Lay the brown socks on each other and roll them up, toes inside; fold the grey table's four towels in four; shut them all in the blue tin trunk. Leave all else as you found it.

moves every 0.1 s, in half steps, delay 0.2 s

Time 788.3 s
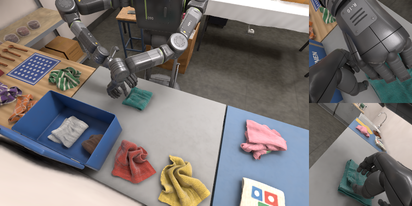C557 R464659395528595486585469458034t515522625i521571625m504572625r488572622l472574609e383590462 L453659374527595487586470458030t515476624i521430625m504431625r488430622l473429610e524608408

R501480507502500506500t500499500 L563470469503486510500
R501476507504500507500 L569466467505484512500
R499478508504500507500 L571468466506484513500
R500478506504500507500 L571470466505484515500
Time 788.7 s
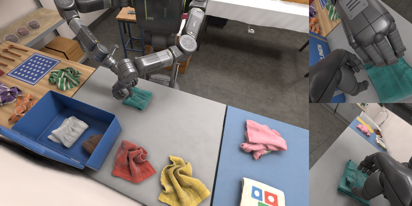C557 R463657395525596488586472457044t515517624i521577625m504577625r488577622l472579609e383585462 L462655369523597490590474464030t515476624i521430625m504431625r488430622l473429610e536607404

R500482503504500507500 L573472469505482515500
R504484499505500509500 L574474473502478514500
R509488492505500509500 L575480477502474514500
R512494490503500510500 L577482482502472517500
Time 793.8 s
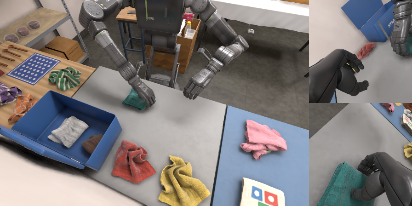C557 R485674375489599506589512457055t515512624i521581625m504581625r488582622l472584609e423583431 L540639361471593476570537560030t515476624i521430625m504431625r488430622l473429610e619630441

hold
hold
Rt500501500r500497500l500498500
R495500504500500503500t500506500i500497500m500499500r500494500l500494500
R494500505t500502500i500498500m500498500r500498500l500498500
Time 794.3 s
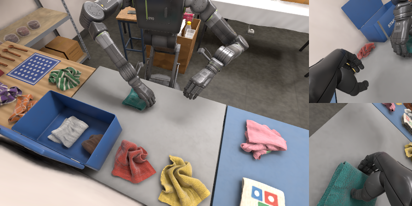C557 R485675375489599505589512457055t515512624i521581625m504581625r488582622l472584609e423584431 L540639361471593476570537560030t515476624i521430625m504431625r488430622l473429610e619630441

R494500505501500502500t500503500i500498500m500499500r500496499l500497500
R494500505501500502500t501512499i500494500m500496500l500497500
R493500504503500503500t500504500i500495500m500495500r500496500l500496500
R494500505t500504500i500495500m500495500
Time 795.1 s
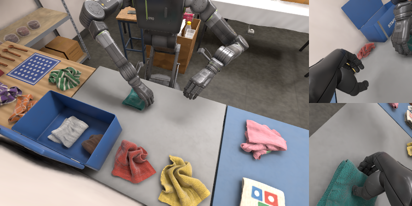C557 R483675376484598507589517457037t515521624i521573625m504574625r488572622l472574609e425582430 L540639361471593476570537560030t515476624i521430625m504431625r488430622l473429610e619630441

R493500504502500506500t503527492i499485497m500492498r500497500l500497500e500506500
R495500504504500507500t502522493i500488497m500492499r500496500l500496500
R498498504505500509500t502517494i500490497m500494499r500495500l500496500
R498498504505500512500t501516494i500489497m500495499r500495500l500496500e518502493
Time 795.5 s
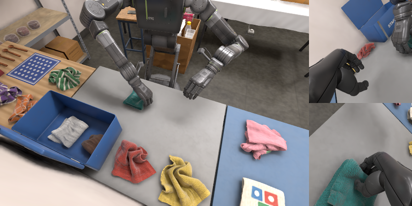C557 R482675377481598509588521457015t516536621i520564624m504567623r488568622l472570609e425582430 L540639361471593476570537560030t515476624i521430625m504431625r488430622l473429610e619630441

R498498504506500513500t501516494i500488497m500495499r500496500l500496500
R495500504507500515500t501517493i500487497m500495499r500496500
R495498504509500516500t502518493m500495499l501497500e525508492
R497498503509500519500t501519492i499487496m501495499r500497500
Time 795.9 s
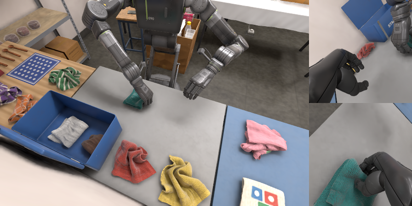C557 R482675377474596513586529458012t516537622i521563624m504564623r487563622l472564609e428582429 L540640361471593476570537560030t515476624i521430625m504431625r488430622l473429610e619630441

R500500503509500519500t501520492i499487496m501494499r500497499l500498500e529518491
R500500503509500519500i499487496l500498500
R498500501509500516500t502521492i499487496r500497500
R498496501509500516500t502522491i499486496m500495498l500498500e533512493
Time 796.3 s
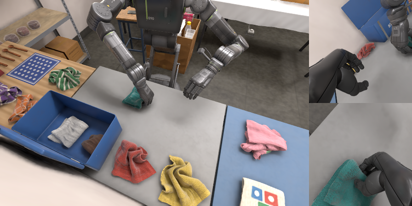C557 R481675377460590519581544461010t516536622i521561624m504561624r487560622l472561609e435584427 L540639361471593476570537560030t515476624i521430625m504431625r488430622l473429610e619630441

R500498503507500518500t502523491m500494499r500497500
R500498503506500513500e523516496
Rt502524490i500485495m500494498r500497499l500498500
Rt502525490m500494498
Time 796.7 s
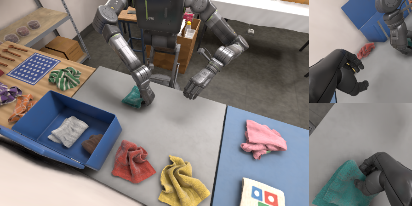C557 R480674377451584524575555463010t516536623i520560625m504560624r487558622l472559609e440586426 L540639361471593476570537560030t515476624i521430625m504431625r488430622l473429610e619630441

hold
Ri499485495m500494498r500498500l500499500
Rt502526489i499484495m500493498r500497500l500499500
Rl500499500
Ri499484494m501493497l500499500
Rt502527488i499483494m501493497r501497499l500498500
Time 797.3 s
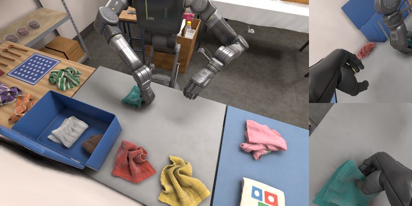C557 R480674378450583524575555464009t517535624i521560625m504559625r487556622l472557609e440587426 L540639361471593476570537560030t515476624i521430625m504431625r488430622l473429610e619630441

hold
R497496503
R497490503t502528488m500493497e497504500
R497484503500500503500e497504500
R497480503501500504500m500492497e500502500
R495478504r500498500
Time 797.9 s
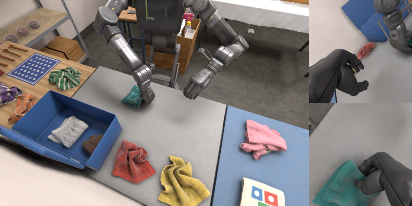C557 R480673377450583524575556464009t517535624i521559626m504559625r488555622l472555609e439587426 L540639361471593476570537560030t515476624i521430625m504431625r488430622l473429610e619630441

R493472504503500503500e494500500
R491468502503500503500l500499500e491500502
R490466503t502529488
R485462505500498503500
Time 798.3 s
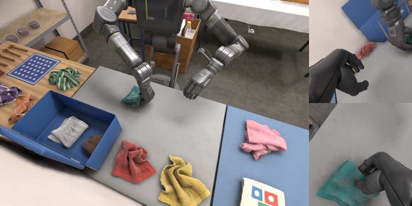C557 R479668378448582525574558465009t517535624i521559626m504558625r487554622l472555609e438587427 L540639361471593476570537560030t515476624i521430625m504431625r488430622l473429610e619630441

R484460506i499483493r500498499
R484458506i499482493
R484458506500498500500t502529487
R483458504
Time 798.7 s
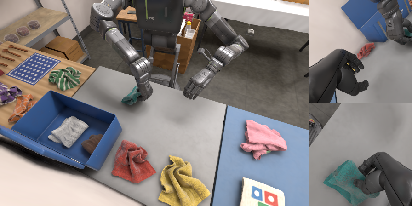C557 R477662378447581525573559465009t517535625i521559626m504558625r487554622l472554609e436583427 L540639361471593476570537560030t515476624i521430625m504431625r488430622l473429610e619630441

R483458504500498500500
R484456503502498499500
R484454503500498497500
R486452502499498496500
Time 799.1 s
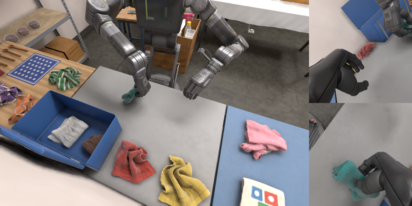C557 R474653379447581524574558466009t517535624i521559626m504558625r487554622l472554609e432578429 L540639361471593476570537560030t515476624i521430625m504431625r488430622l473429610e619630441

R484452500
R486452499497500497500
R486452499498500494500
R486454499
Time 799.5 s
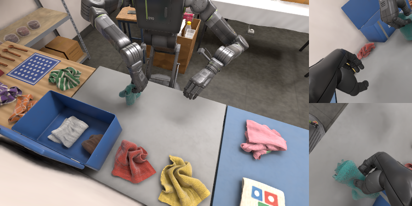C557 R471644378448582523576557467009t517535624i521559626m504558625r487554622l472554609e428574431 L540639361471593476570537560030t515476624i521430625m504431625r488430622l473429610e619630441

R487460500499498496500m501492497
R492470499
R493480501499500498500
R497490503
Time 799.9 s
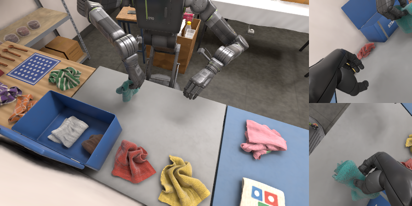C557 R468635378451585521578553467009t517535624i521560626m505558625r487554622l472554609e425569433 L540639361471593476570537560030t515476624i521430625m504431625r488430622l473429610e619630441

hold
hold
hold
hold
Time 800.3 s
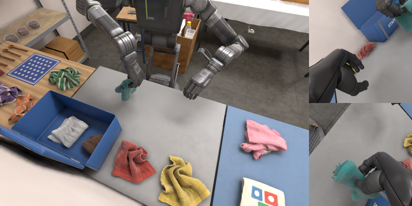C557 R468634378451585521578553466009t517535624i521560626m505558625r487554622l472554609e424569433 L540639361471593476570537560030t515476624i521430625m504431625r488430622l473429610e619630441

hold
hold
hold
hold
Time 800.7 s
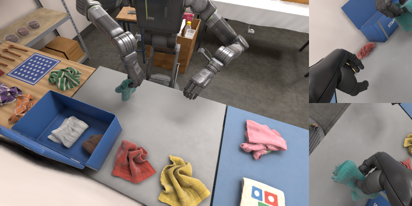C557 R468634378451585521578553466009t517535624i521560626m505558625r487554622l472554609e424569433 L540639361471593476570537560030t515476624i521430625m504431625r488430622l473429610e619630441

hold
hold
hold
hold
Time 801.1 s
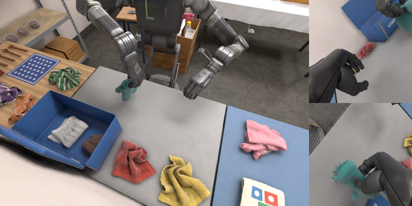C557 R468634378451585521578553466009t517535624i521560626m505558625r487554622l472554609e424569433 L540639361471593476570537560030t515476624i521430625m504431625r488430622l473429610e619630441

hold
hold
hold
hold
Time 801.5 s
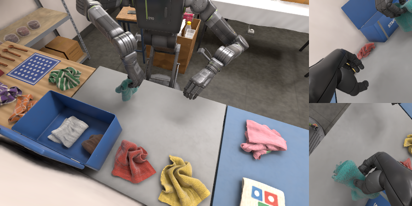C557 R468634378451585521578553466009t517535624i521560626m505558625r487554622l472554609e424569433 L540639361471593476570537560030t515476624i521430625m504431625r488430622l473429610e619630441

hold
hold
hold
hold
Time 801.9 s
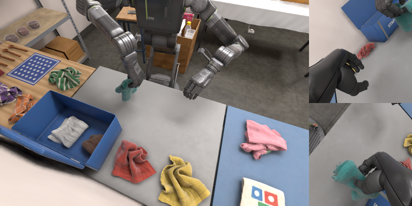C557 R468634378451585521578553466009t517535624i521560626m505558625r487554622l472554609e424569433 L540639361471593476570537560030t515476624i521430625m504431625r488430622l473429610e619630441

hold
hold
R494492502
R490484503499500498500
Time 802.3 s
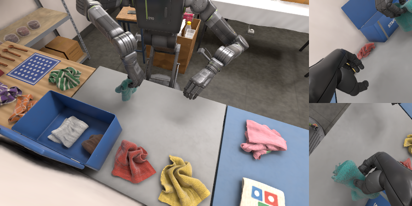C557 R468634378451585521578553466009t517535624i521560626m505558625r487554622l472554609e424569433 L540639361471593476570537560030t515476624i521430625m504431625r488430622l473429610e619630441

R481474503499498498500
R477466504499498498500
R471458504
R470452505499500498500
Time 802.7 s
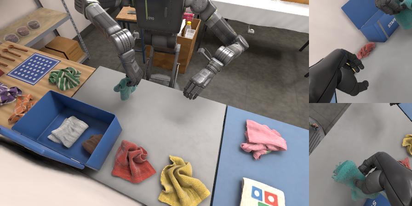C557 R466631378452585520578552467009t517536624i521560626m505558625r487554622l472554609e423568434 L540639361471593476570537560030t515476624i521430625m504431625r488430622l473429610e619630441

R469452503499498496500
R469452503
R466456503
R463456503499500498500m500491496
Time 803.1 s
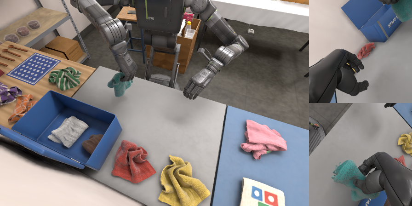C557 R460622378453586519580550467008t517536624i521560626m505558625r487554622l472554609e419564437 L540639361471593476570537560030t515476624i521430625m504431625r488430622l473429610e619630441

R459460501
R456464501500500497500
R455466499499500496500
R455466499
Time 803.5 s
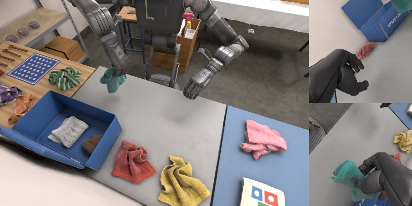C557 R453614378454587519580549467008t517536624i521560626m504558625r487554622l472554609e415561440 L540639361471593476570537560030t515476624i521430625m504431625r488430622l473429610e619630441

R457468500499500498500
R462472501499500498500
R472478501
R481484503
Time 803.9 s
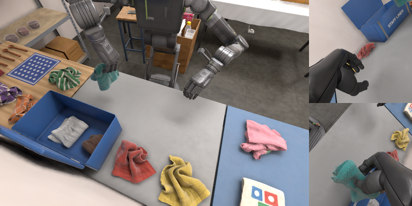C557 R444608377456588518581548467008t517536624i521560626m504558625r487554622l472554609e412560442 L540639361471593476570537560030t515476624i521430625m504431625r488430622l473429610e619630441

R491492502
hold
hold
hold
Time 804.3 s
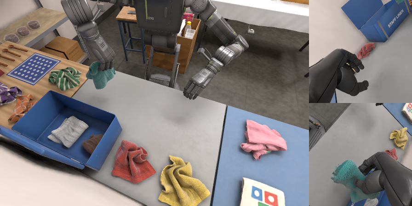C557 R441606377457588518582547466008t517536624i521560626m504558625r487554622l472554609e410559443 L540639361471593476570537560030t515476624i521430625m504431625r488430622l473429610e619630441

B501500500
B508500500
B519499500
B532498500
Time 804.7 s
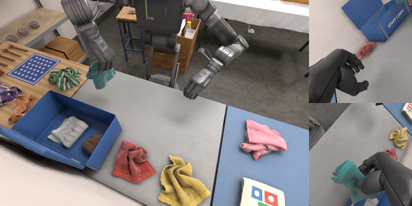C557 R441605376456588518582547466008t517536624i521560626m504558625r487554622l472554609e410559442 L540639360471593476570538560030t515476624i521430625m504431625r488430622l473429610e619630440

B542498500
B549498500
B553498501
B553498501
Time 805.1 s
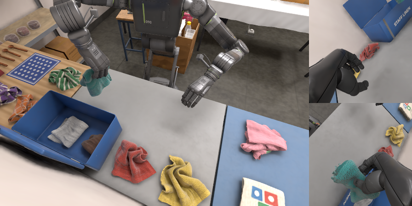C557 R435606359456588518582547466008t517536624i521560626m504558625r487554622l472554609e405560426 L535639343471593476570537560030t515476624i521430625m504431625r488430622l473429610e614630424

L500496506 B551498500
B543498500
B535498500
B523499500
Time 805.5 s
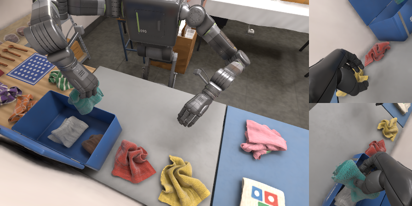C557 R430606340456588518582547467008t517536624i521560626m504558625r487554622l472554609e401559409 L529640324471593476570537561030t515476624i521430625m504431625r488430622l473429610e609630407

B511500500
hold
hold
hold
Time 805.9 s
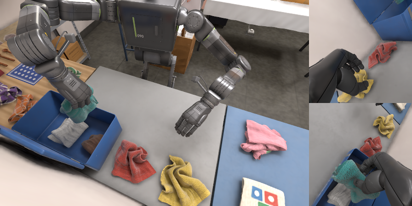C557 R428606332456588518582547467008t517536624i521560626m504558625r487554622l472554609e397559399 L527639316472593476570537561030t515476624i521430625m504431625r488430622l473429610e607630397

hold
hold
hold
R498496504
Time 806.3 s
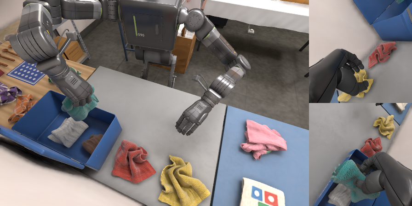C557 R428606332456588518582547467008t517536624i521560626m504558625r487554622l472554609e398559399 L527640317471593476570537561030t515476624i521430625m504431625r488430622l473429610e606630397

hold
hold
hold
hold
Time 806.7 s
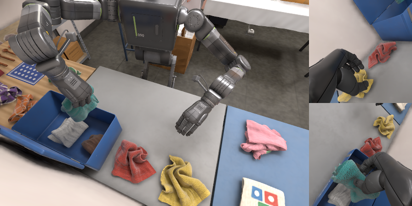C557 R428606332456588518582547467008t517536624i521560626m504558625r487554622l472554609e397559399 L527639317471593476570537561030t515476624i521430625m504431625r488430622l473429610e606630397

hold
hold
hold
hold
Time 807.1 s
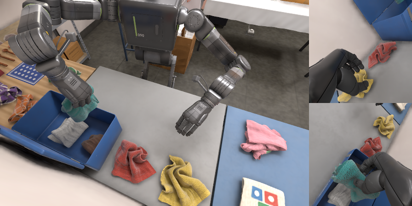C557 R428606332456588518582547467008t517536624i521560626m504558625r487554622l472554609e398559399 L527639317471593476570537561030t515476624i521430625m504431625r488430622l473429610e606630397

hold
hold
hold
hold
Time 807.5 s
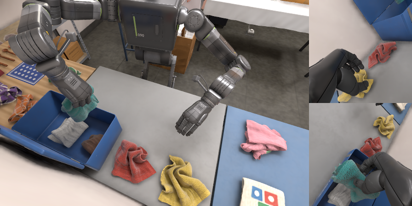C557 R428606332456588518582547467008t517536624i521560626m504558625r487554622l472554609e398559399 L527639317471593476570537561030t515476624i521430625m504431625r488430622l473429610e606630397

hold
hold
hold
R493498501
R486498499
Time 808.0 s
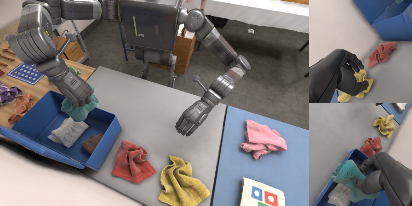C557 R428606332456588518582547467008t517536624i521560626m504558625r487554622l472554609e398559399 L527639317471593476570537561030t515476624i521430625m504431625r488430622l473429610e606630397

R473498497
R464498494
R452498491500498500500
R446498489
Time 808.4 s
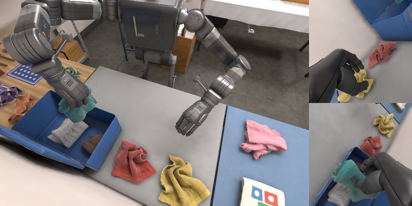C557 R425606331456588518582547467008t517536624i521560626m504558625r487554622l472554609e397560399 L527639317471593476570537561030t515476624i521430625m504431625r488430622l473429610e606630397

R440498486
R439498487
R439500487
R438500490500498500500
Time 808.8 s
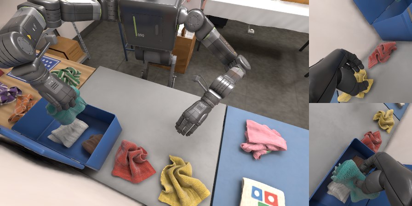C557 R412606328456588518582547467008t517536624i521560626m504558625r487554622l472554609e396562398 L527639317471593476570537561030t515476624i521430625m504431625r488430622l473429610e606630397

R442504494
R443506499498498501500
R446512504
R445516510500500503500
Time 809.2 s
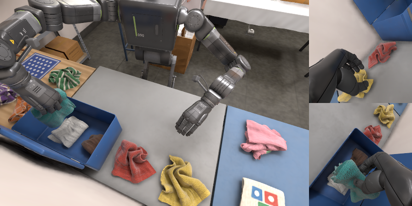C557 R402607326456588518582547468008t517536624i521560626m504558625r487554622l472554609e397564397 L527639317471593476570537561030t515476624i521430625m504431625r488430622l473429610e606630397

R448518513
R449518515
R449520515501500502500
R449522515
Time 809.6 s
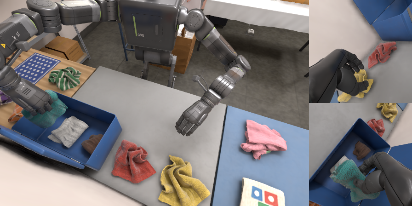C557 R390611327455588517582548468008t517536624i521560626m504558625r487554622l472554609e392567399 L527639317471593476570537561030t515476624i521430625m504431625r488430622l473429610e606630397

R449522515500500503500
R452522515500500503500
R459524514
R466528513501500502500r500498500
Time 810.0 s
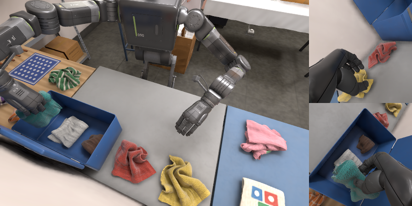C557 R381615329454587518581549468008t517536624i521560626m504558625r487554622l472554609e390569400 L527639317472593476570537561030t515476624i521430625m504431625r488430622l473429610e606630397

R474532509500500503500
R482536507501500504500
R487538506
R490538506
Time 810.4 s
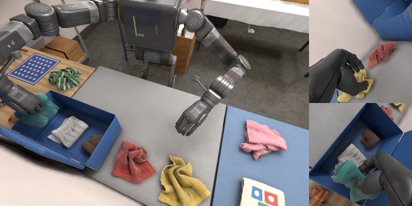C557 R374622331452586519580551469008t517536624i521560626m504558625r487554623l472554609e386573402 L527639317472593476570537561030t515476624i521430625m504431625r488430622l473429610e606630397

R490540506500500503500
R490540506
R492538507501500504500
R492538507
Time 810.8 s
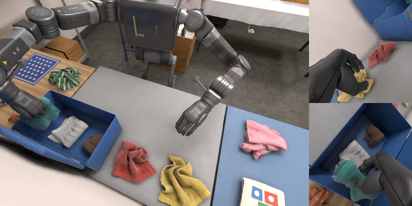C557 R372630332451585519579552469008t517536624i521560626m504558625r487553623l472554609e384575403 L527639317472593476570537561030t515476624i521430625m504431625r488430622l473429610e606630397

R491532505l500499500
R493528504501500502500
R495518504
R498510504
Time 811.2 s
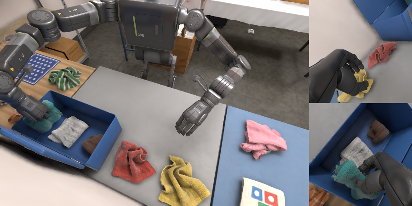C557 R370638333450584520578554469008t517536624i521560626m504558625r487553623l472553609e383580403 L527639317472593476570537561030t515476624i521430625m504431625r488430622l473429610e606630397

hold
R500500503
hold
hold
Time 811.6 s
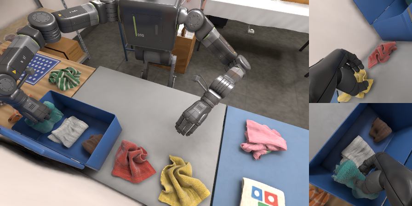C557 R369640333449584520578554470008t517535624i521560626m504558625r487553623l472553609e383580403 L527639317472593476570537561030t515476624i521430625m504431625r488430622l473429610e606630397

hold
hold
R501496502
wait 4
R503502500500500503500
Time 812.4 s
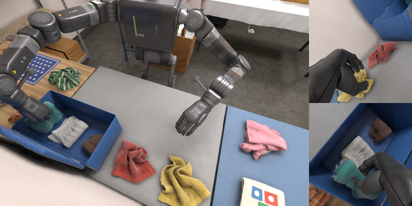C557 R370640333449584520578554470008t517535624i521560626m504558625r487553623l472553609e383580403 L527639317472593476570537561030t515476624i521430625m504431625r488430622l473429610e606630397

R507506499
R511510498502500506500
R514514498504500507500t501529487
R517518496502500509500
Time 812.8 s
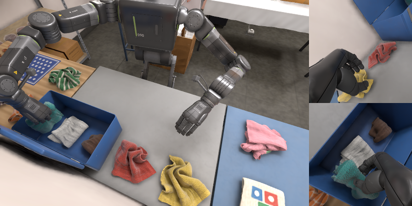C557 R370641332448583520578555470008t517535624i521560626m504558625r487553623l472553609e384581402 L527639317472593476570537561030t515476624i521430625m504431625r488430622l473429610e606630397

R519522494502500509500
R520522493503500510500
R520520493505500509500
R522520495504500507500
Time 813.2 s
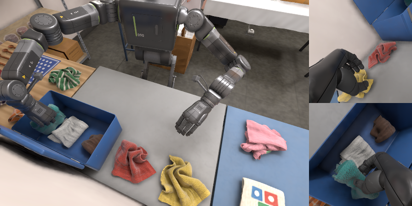C557 R373644331444580522575560471008t517535624i521559626m504558625r487553623l472553609e385582401 L527639317472593476570537561030t515476624i521430625m504431625r488430622l473429610e606630397

R520520496502500506500
R522520495
R520518493500500503500
R520516493500500503500
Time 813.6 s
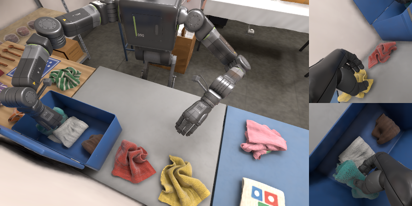C557 R378649330440576524571565473008t517535625i521559626m504558625r487553623l472553609e390584397 L527639317472593476570537561030t515476624i521430625m504431625r488430622l473429610e606630397

R522518492501500504500
R520518493
R520518493500498500500
R517516496497500497500
